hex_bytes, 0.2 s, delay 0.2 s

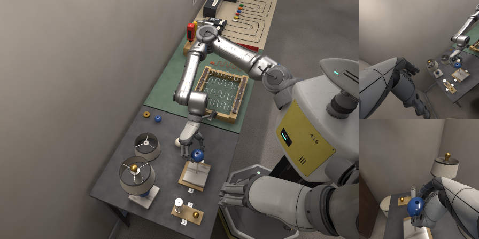R 61 924 466, 33 85 -42, -78 -1 -63, 50, tips 13 16 134, 25 82 135, 6 82 135, -11 46 60. L 149 489 131, 0 100 0, 89 0 -46, 104, tips 9 10 133, 25 -112 135, 6 -113 135, -11 -113 131. Base. Camera 1915, -1 82 58, 100 1 0

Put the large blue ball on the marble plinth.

7B7801874800800800A9C800800800800800800800800800800800800800800800800800800000800800800800800800800800800800800800800800800
